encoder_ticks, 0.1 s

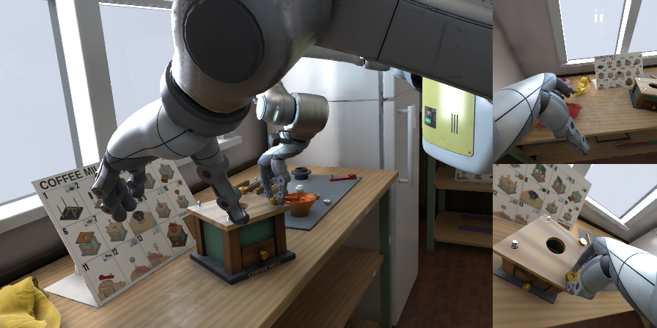R joints 97 40 -101 122 -106 97 -21, 455 -143 159, 0 0 -100, 54 -84 0, 10, tips 16 32 134, 17 68 135, 7 48 68, -11 46 60. L joints 23 80 0 105 110 -67 12, 582 418 342, -9 -50 -86, -94 33 -10, 104, tips 9 10 133, 25 -112 135, 6 -113 135, -11 -113 131. Torso joints 751. Base. Camera 514 845 473, 0 -97 -23, -100 2 -8
3148,2505,895,3434,837,3151,1811,10,16,32,134,17,68,135,7,48,68,-11,46,60,2306,2955,2048,3242,3302,1284,2190,104,9,10,133,25,-112,135,6,-113,135,-11,-113,131,751,0,0,2048

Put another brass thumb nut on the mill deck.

3141,2479,891,3326,991,3173,1980,0,17,45,130,18,55,131,7,48,68,-11,46,60,2305,2955,2049,3240,3303,1284,2188,104,9,10,133,25,-112,135,7,-113,135,-11,-113,131,751,0,0,2048
